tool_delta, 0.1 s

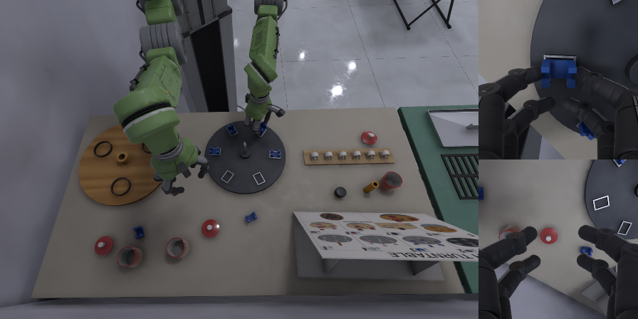R -147 534 210, 0 100 0, 78 0 63, 44, tips 18 -30 147, 18 30 146, -18 30 146, -18 -30 146. L 47 719 486, 1 100 0, -55 0 -84, 29, tips 18 22 146, 18 -23 146, -18 -10 143, -18 11 143. Base. Camera 774, -3 90 43, 100 3 0

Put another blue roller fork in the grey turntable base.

R500500500500500500501t500499501i500500500m500500500r500500500 L499502500499500502485t500490497i500514496m500501500r500498500 B500500500
